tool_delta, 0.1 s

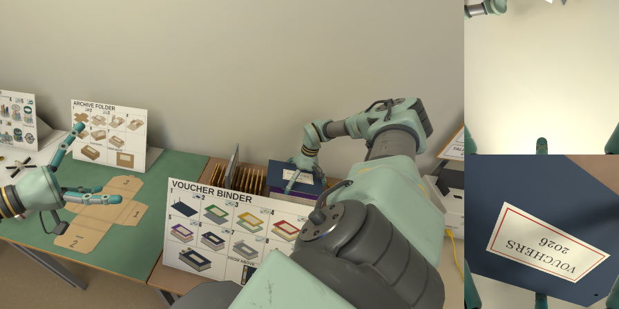R 279 643 588, -4 100 -1, -97 -3 23, 142, tips 0 -94 138, 87 49 135, -86 49 135. L -303 352 354, 70 18 69, -46 85 25, 142, tips 0 109 127, 95 -55 129, -95 -55 129. Base. Head -49 40. Camera 724, 0 65 76, 100 0 0

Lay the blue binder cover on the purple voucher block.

R491481512505497503500t500501500i489498507m512498506 L500500500t500500500i501499499m499500500 B500500500
